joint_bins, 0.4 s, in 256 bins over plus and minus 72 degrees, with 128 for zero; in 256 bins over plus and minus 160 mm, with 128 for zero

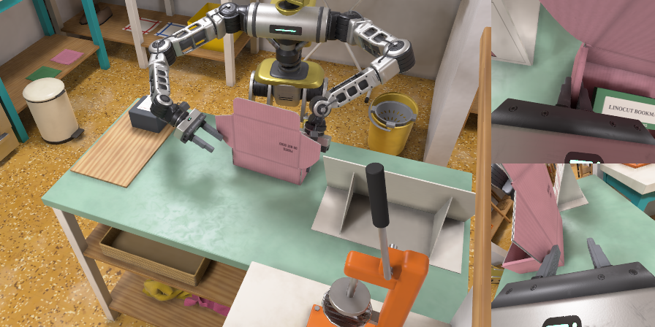R joints 75 47 -80 71 143 -55 -78, 576 -150 133, 21 88 -43, 97 -23 0, 52. L joints 101 36 -120 101 69 -50 62, 530 143 33, 43 -10 -90, -23 -97 0, 9. Torso joints 389. Base. Camera 1598 202 1062, -70 -17 -69, -22 98 -2

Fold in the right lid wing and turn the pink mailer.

124 141 128 157 123 143 138 121 128 128 128 128 128 128 128 0 128 128 128 128
